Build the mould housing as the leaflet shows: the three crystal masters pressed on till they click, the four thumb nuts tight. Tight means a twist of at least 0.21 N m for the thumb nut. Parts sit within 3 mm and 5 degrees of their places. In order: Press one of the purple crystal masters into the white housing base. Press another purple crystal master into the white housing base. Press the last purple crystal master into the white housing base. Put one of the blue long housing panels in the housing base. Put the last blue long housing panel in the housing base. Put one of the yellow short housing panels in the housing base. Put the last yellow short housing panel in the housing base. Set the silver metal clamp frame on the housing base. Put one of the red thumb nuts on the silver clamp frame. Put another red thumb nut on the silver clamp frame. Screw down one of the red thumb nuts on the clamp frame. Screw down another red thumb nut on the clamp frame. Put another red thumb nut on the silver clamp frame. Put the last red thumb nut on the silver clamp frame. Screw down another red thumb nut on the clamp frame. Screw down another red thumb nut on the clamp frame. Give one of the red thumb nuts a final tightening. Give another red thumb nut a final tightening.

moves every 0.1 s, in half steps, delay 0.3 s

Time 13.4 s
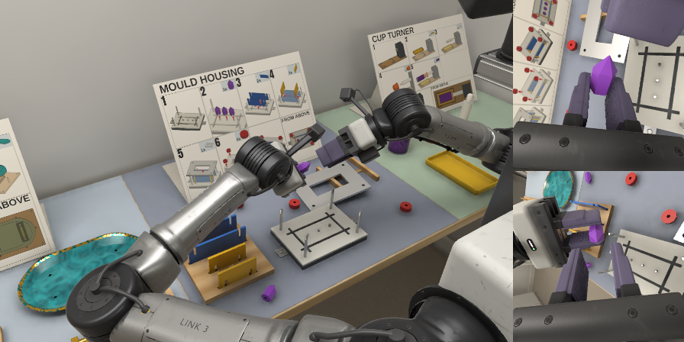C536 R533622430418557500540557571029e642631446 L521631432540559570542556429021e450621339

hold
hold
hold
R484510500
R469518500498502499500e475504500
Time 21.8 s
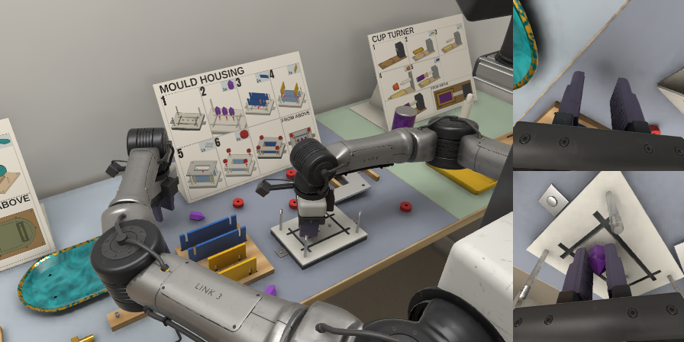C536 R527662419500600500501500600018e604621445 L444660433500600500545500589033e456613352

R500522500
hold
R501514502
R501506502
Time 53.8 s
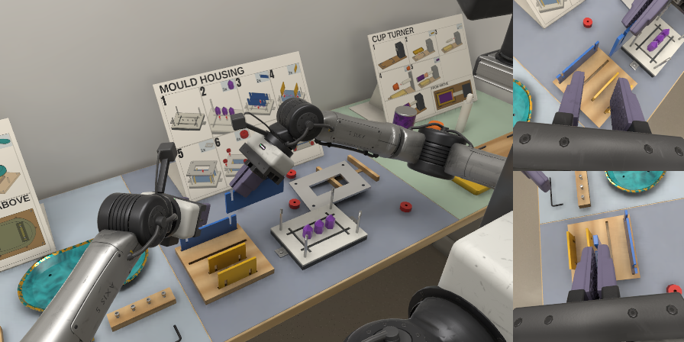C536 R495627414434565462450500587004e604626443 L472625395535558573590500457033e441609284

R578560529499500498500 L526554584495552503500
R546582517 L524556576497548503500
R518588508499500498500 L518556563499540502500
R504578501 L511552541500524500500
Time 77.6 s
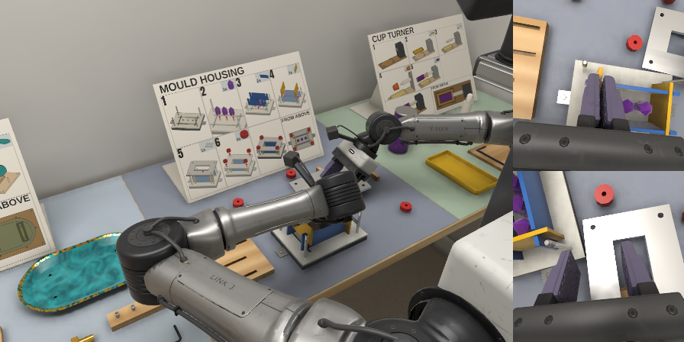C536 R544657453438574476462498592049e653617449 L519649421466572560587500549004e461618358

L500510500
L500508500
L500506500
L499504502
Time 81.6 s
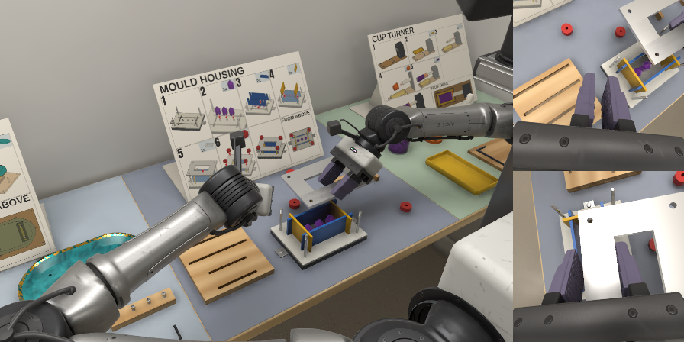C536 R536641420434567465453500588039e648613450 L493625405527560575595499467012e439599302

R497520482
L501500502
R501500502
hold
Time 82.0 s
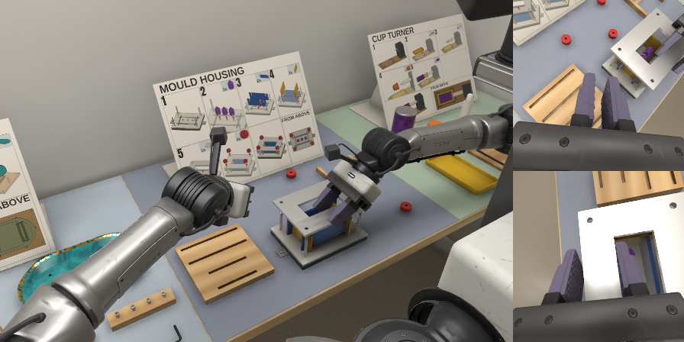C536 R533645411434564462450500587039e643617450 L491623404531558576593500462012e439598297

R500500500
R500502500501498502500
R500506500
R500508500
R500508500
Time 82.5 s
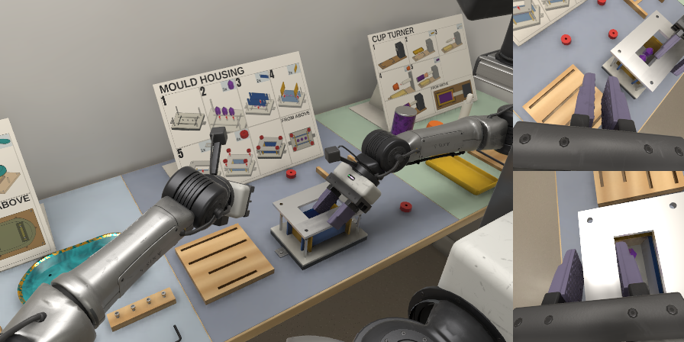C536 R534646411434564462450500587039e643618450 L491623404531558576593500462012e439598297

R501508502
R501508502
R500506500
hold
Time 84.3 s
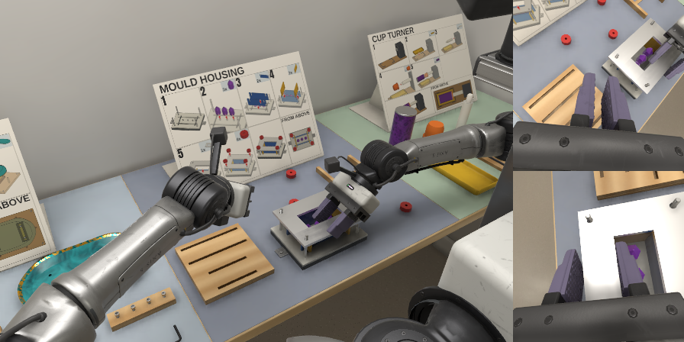C536 R534652411433564461450500586039e644621449 L491623404531558576593500462012e439598297

hold
hold
hold
R500500500500500500510
R500500500500500500509
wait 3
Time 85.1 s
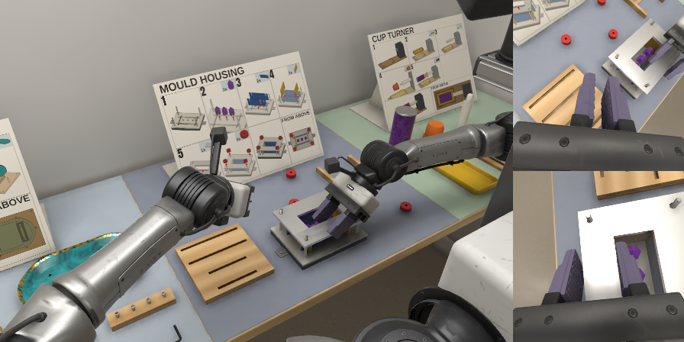C536 R534652411434564461450500586039e644621449 L491623404531558576593500462012e439598297

hold
R501494502
R501472502
R496458516503500495500
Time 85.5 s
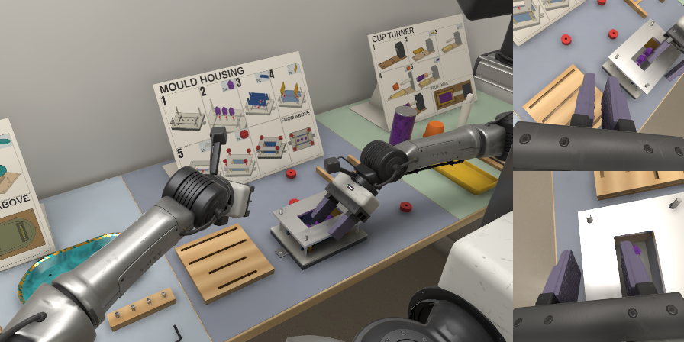C536 R534652411434564461450500586048e644621449 L491623404531558576593500462012e439598297

R490470556508502482497
R481488594512504468495 L500504506499502502503
R478500613517506463500 L496518526491508515500
R477508618519506460500 L495534551480516528509
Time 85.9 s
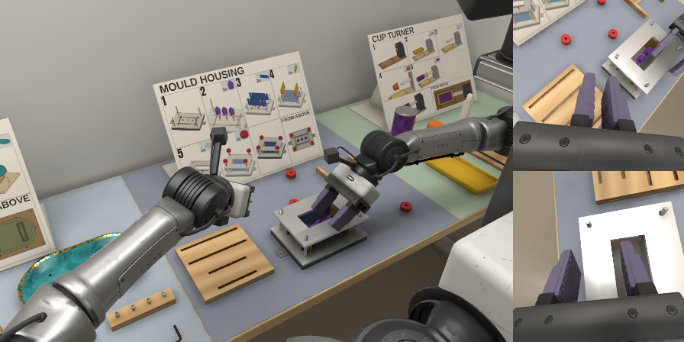C536 R532646419439571464451502587048e642616451 L491623404531558575593500462012e439598297

R477510620521508460500 L495552576471526539500
R478510621521508460491e421454498 L494564590463532547525
R480510621521508460500e417452492 L492566595459538548500
R479510619523508461500e410462486 L492566595456540545500
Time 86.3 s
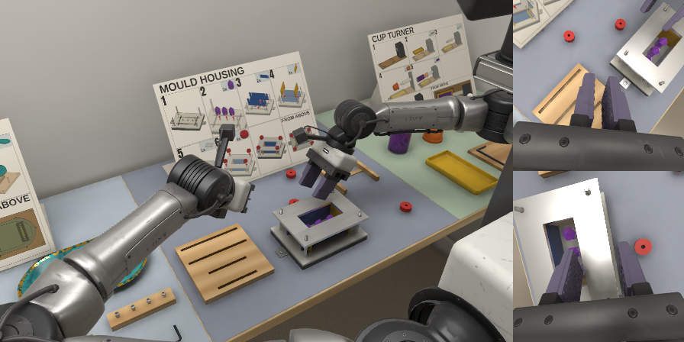C536 R528647441459588475455504589043e629607452 L490630414527572564587511451021e440597312

R480512615523508463500 L492568595455542541500
R482518606522508465500 L491564593456544536500
R487534584518506473500 L492564587456542530500
R490548558513504480500 L494562572460536523500
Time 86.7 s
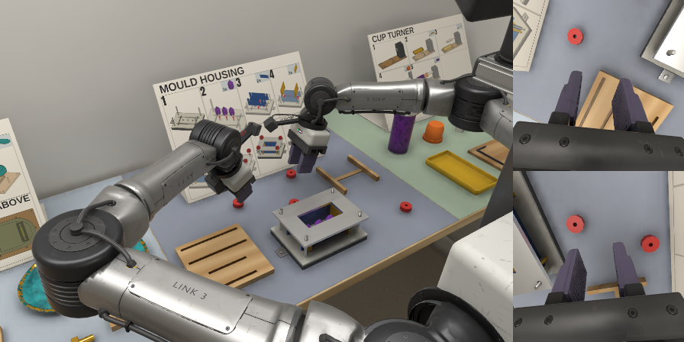C536 R523649469488599492461502592034e610599449 L488646437512596526559514420037e451594346

R497556530 L497558544475524515500
R500550508 L499548519489512507500
R499530498 L497528505
R498510499502500499500
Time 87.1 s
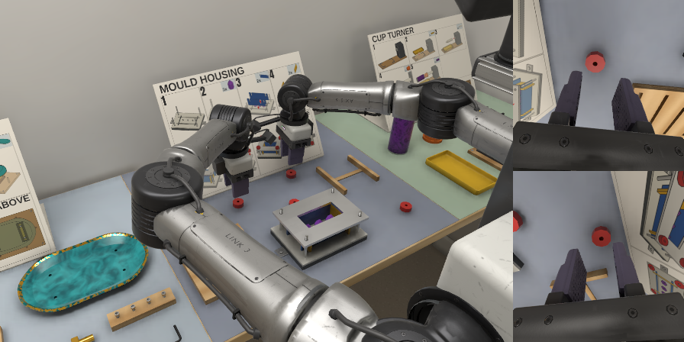C536 R522658480500600499464501593034e594602444 L487659450501600500538500407037e470599370

hold
hold
R502520499500512500500 L499518498500498500500
R502538499500524500500 L499536496501496502500
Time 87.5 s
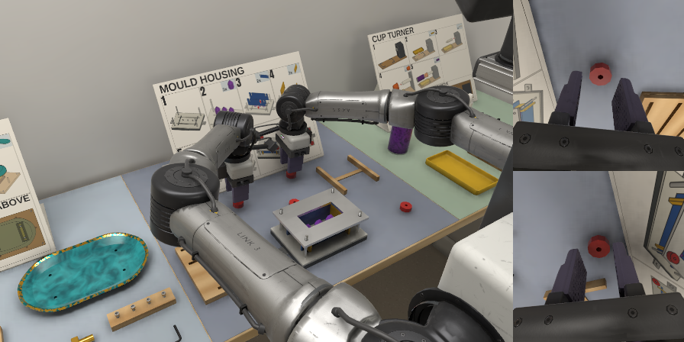C536 R521661480500600500464500593034e594604443 L487661451500600500537500407037e472601372

R502542499500520500500 L501544496499496502500
R500534500500510500500 L501534498
R501520502 L500520500
hold
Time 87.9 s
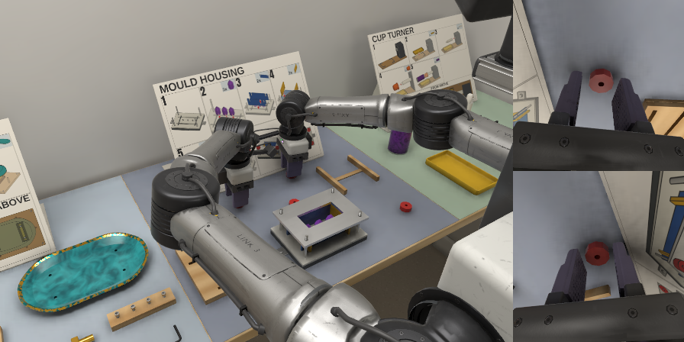C536 R522668480500600500476500597034e594607443 L487668450499600499539500408037e472604372

R500500500
R500500500500500500466 L500500500500500500462
hold
hold
hold
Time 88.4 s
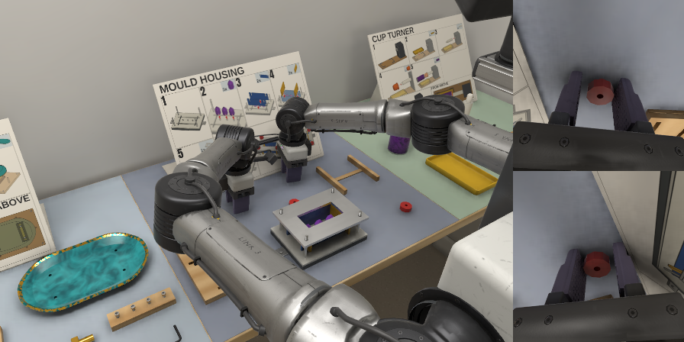C536 R522669480500600500477500597034e593609443 L487669450499600500539500408037e472605372

hold
hold
hold
hold
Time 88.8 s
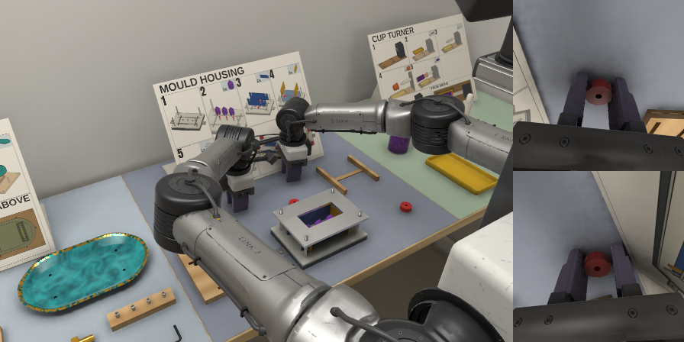C536 R522669480500600500477500597027e593609443 L487669450499600500539500408027e472605372

R505476497501502502500
R513452493502504508500
R531444484503506518500
R551452472501510527500
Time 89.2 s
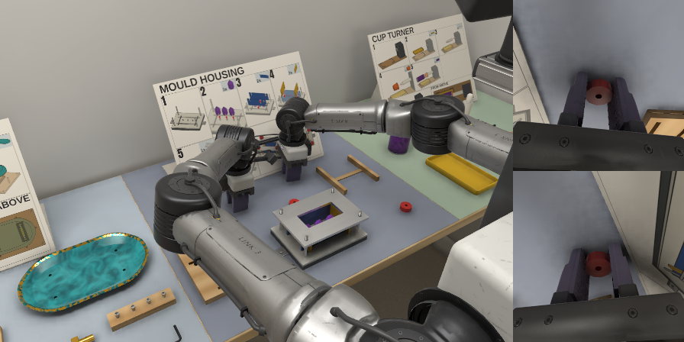C536 R522668479499600500477500597026e594608443 L487669450499600500539500408027e472605372

R563450465500514533500 L502494501
R573444456500516539500 L502468499
R578434451499516546500 L501438498e492458494
R582432448498516548500 L508410490
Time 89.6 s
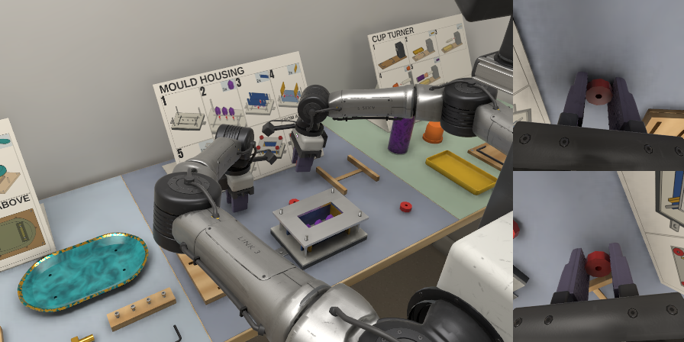C536 R531656474482598503485494599026e618602451 L487669450499600500539500408027e472605372

R583432447498516548500 L520402474
R583432447496516547500 L542420446499500498500
R583430447494514547500 L562446420
R584432449494514547500 L575470406
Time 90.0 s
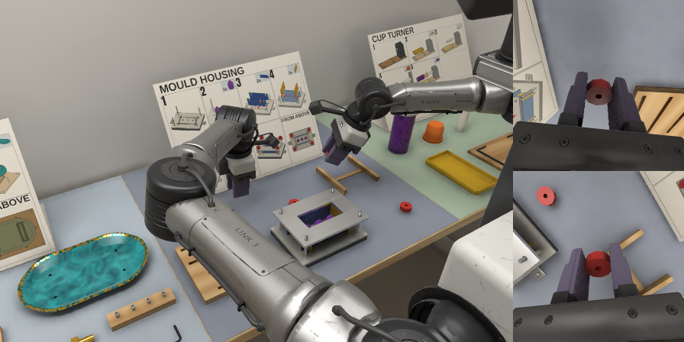C536 R548642464450586508500491600026e653600451 L489652448499600500539501408027e469594369

R577438453493512543500e623498441 L578486401
R559450464494508534500 L580494401498502499500e477478469
R540464477496504524500 L578496403
R518484489497502513500 L575496406
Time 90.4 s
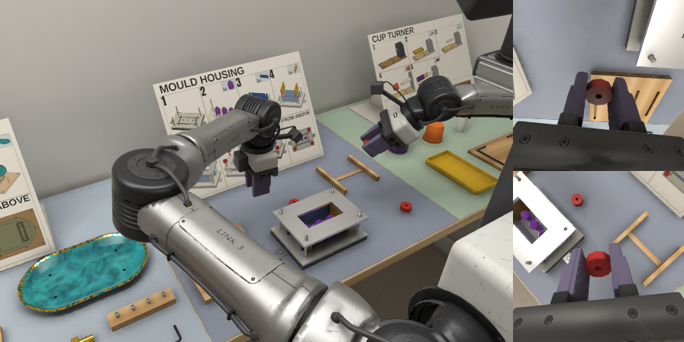C536 R566628453426566512512497599026e682600440 L503644429500600501539501408027e461588360

L567502415
L548510438
L530516463
R501498502 L514512484
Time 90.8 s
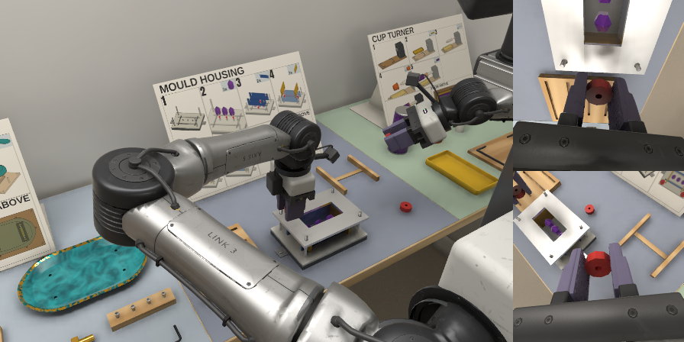C536 R571623449419557512515500599026e690600434 L519643409500600500538500408027e459584356

L505504497
L502502499500502500500
hold
R496504499501498496500 L500500500
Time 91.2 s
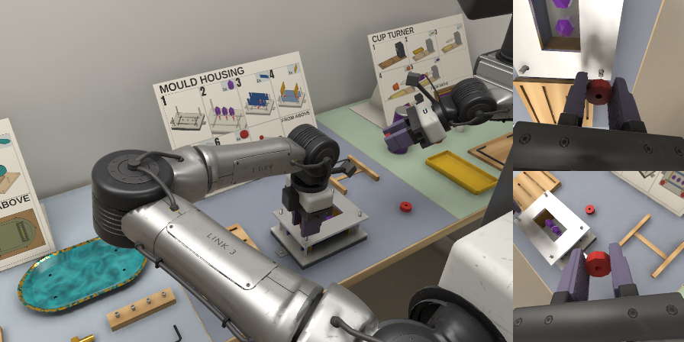C536 R571623450419557512515500599026e690600434 L523645404500600500538500408027e459585356

R485510498505496486500
R471520493508490473500
R456530491510484458500
R447536487512480449500
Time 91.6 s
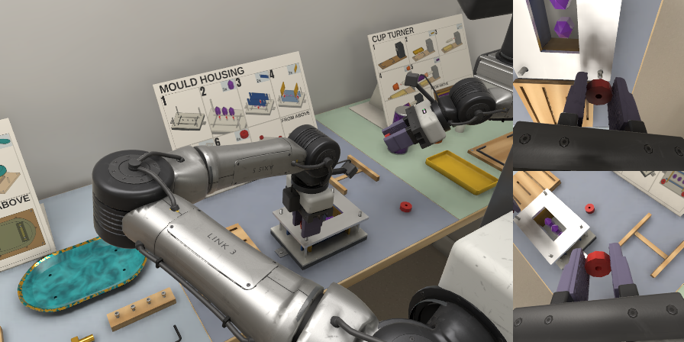C536 R570624449421560512513498599026e688600436 L523645404500600500538500407027e459585356

R443538486510478444500
R442538484510476442500
R442540484506472443500
R444538483502470444500
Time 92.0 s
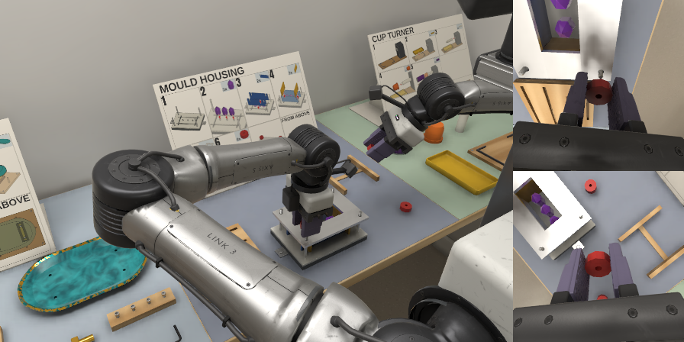C536 R559631447445583507497489599026e666596447 L523645404500600500538500407027e459585356

R447536485501472446500
R453536485499476455500
R466534490498482468500
R482530494499490482500
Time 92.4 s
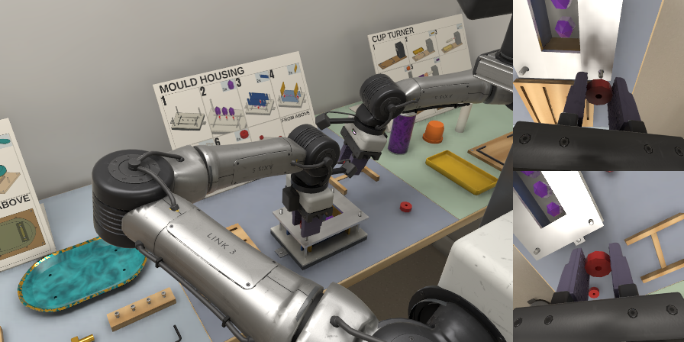C536 R547639444483599502471494596026e636591452 L523645404500600500538500407027e459585356

R495516497500496494500
hold
R501500502500500500500
hold
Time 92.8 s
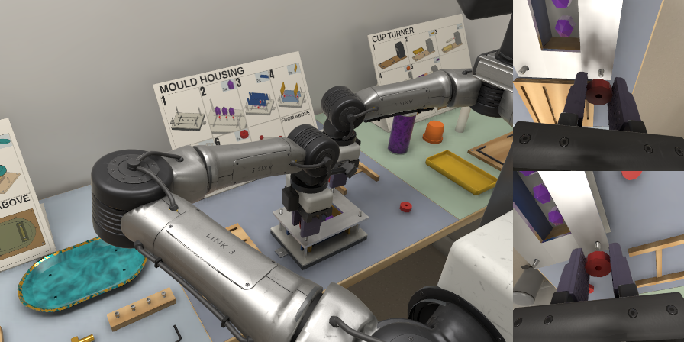C536 R542645442500600500462500593026e623592452 L523645404500600500538500407027e459585356

R500500500
R502502499 L500502500
R502508501 L501510498
R502516501 L501516498
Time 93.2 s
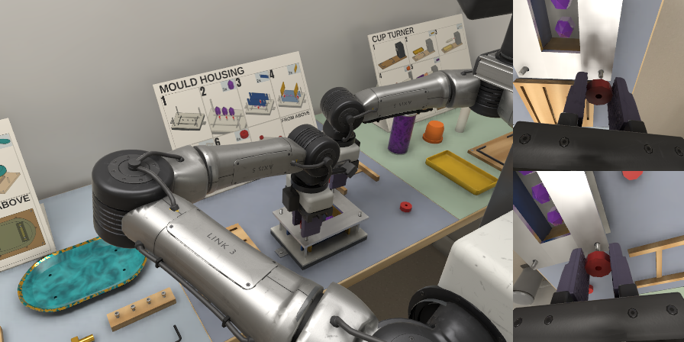C536 R542645442500600500462500593026e623592452 L523645404500600500538500407027e459585356

R501518502 L501518498
R500516500 L499518498
R500516500 L500516500
R500516500 L500514500
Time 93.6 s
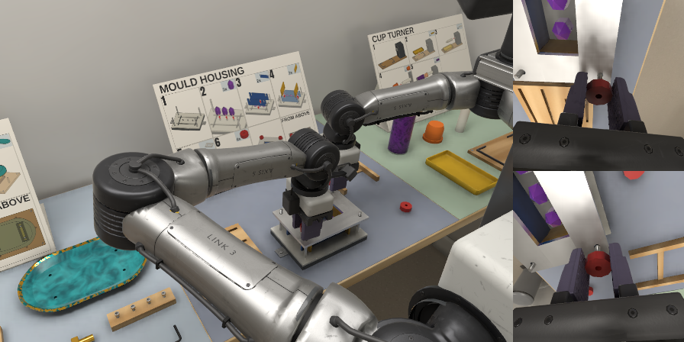C536 R543648442500600500462500593026e624594452 L523648404500600500538500407027e459587357

R500516500 L500514500
R500520500 L500512500
hold
hold
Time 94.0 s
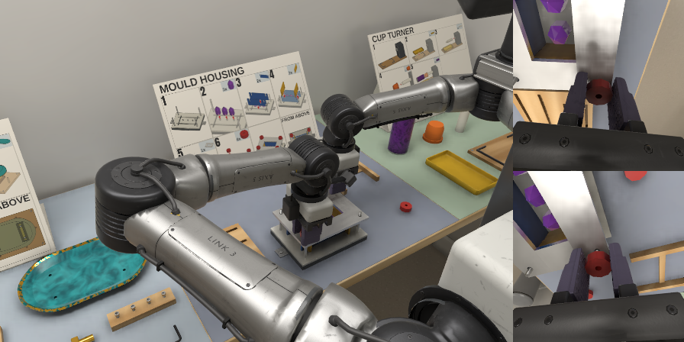C536 R543650442500600500462500593026e624595452 L523651404500600500538500407027e459589357

R501504502500538500500e500494500 L498504501500538500500e502496501
R501504502500572500510 L498504501500570500510
R501504502500554500505 L500504500500554500504
R501504502500522500500
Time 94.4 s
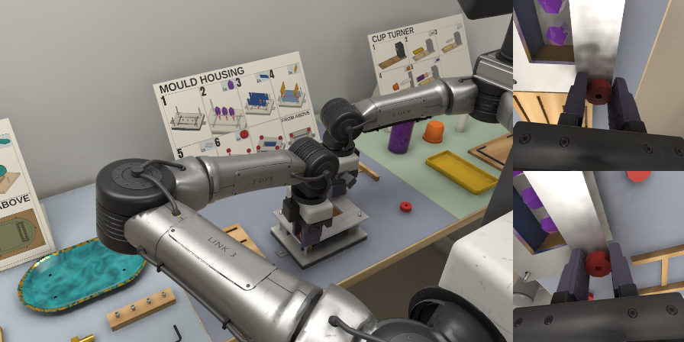C536 R543652442500600500472500596026e624595452 L523652404500600500528500404027e459588357

L500504500500504500500
hold
hold
R496498499500492500500 L502500501500494500500
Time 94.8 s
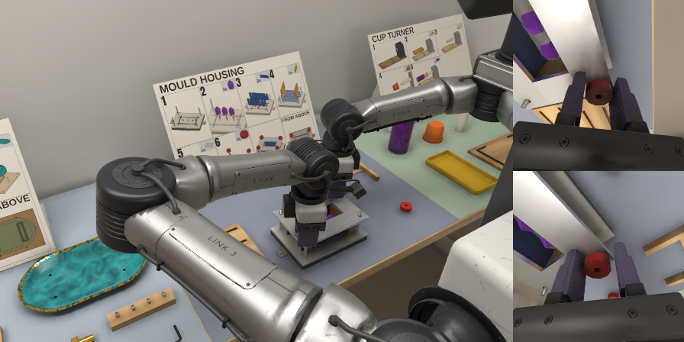C536 R543652442500600500497500600035e624595452 L523652404500600500504500400031e459589357

R486498493500460500500 L515500509500462500500
R482500488500432500500 L520500511500432500500
R512500499500448500500 L490498503502448499500
R543500514500480500500 L458500488502480499500
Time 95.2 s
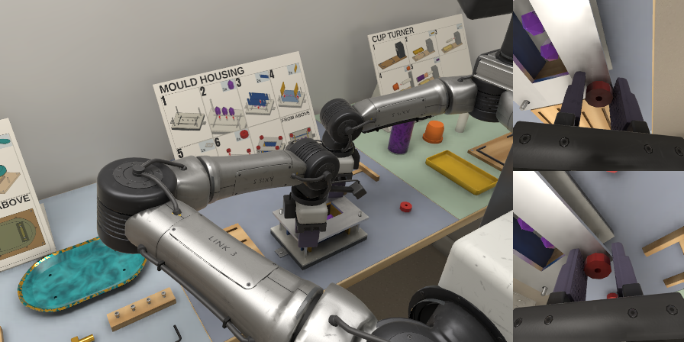C536 R542652442500600500484500599031e622595452 L525652405500600500516500401031e460589358

R536500520 L462500481
R506500517 L492500486500500500500e490492486
R469498502 L530500503
R448498484 L552500518
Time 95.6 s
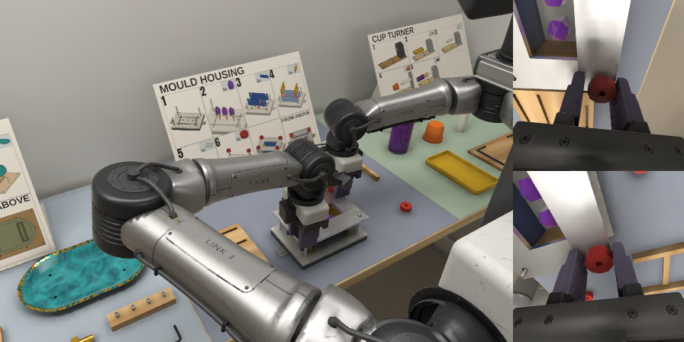C536 R546652443500600500462500592031e627595452 L520652403500600500538500408031e456589354

R460498481 L538498521
R490498486 L506498515
R529500501e528488503 L469500500
R552500518e551488505 L448500482
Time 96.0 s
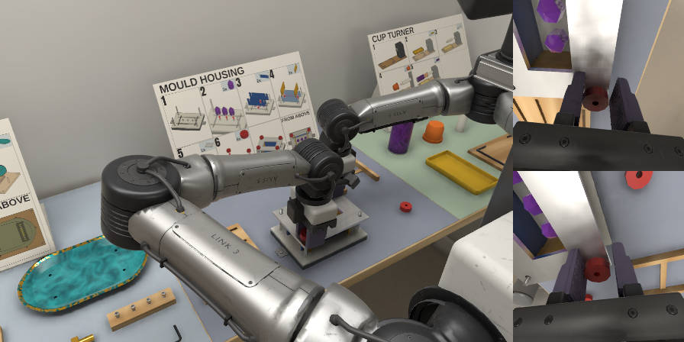C536 R540652441500600499462501592031e620596451 L527652405500600500538500408031e461589360

R538500521500500500500e540496504 L460500479
R506500517e504506501 L492500486
R467500500e470502497 L530500503
R448500482 L550500518
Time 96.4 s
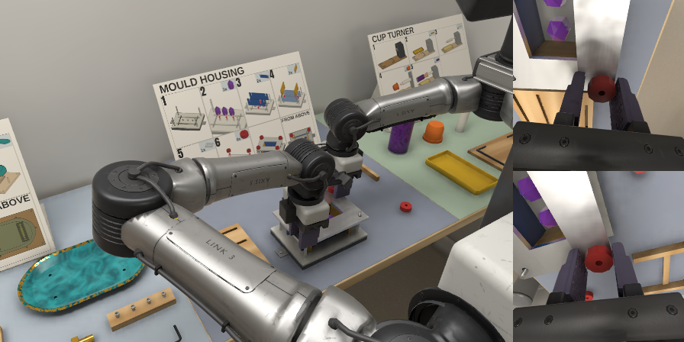C536 R547652443500600500462500593031e627594452 L520652403500600500538500408031e457589354

R460500481 L538500521
R493500487 L508500516
R530500503 L471500499
R552500516 L448500482
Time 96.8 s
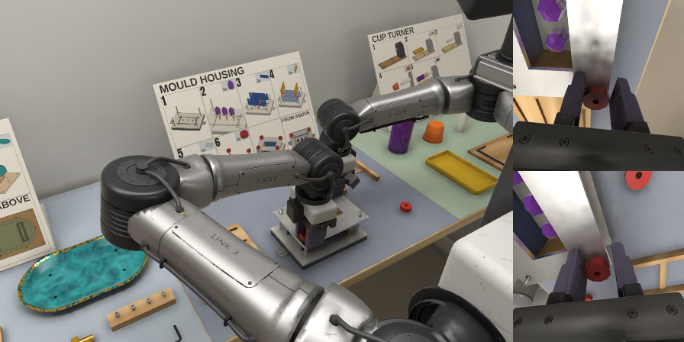C536 R539652441500600500462500592031e620595451 L527652406500600500538500408031e461589360

R537500522 L460500479
R506500517 L490500486
R469500500 L530500503e516490521
R448500484 L550500518
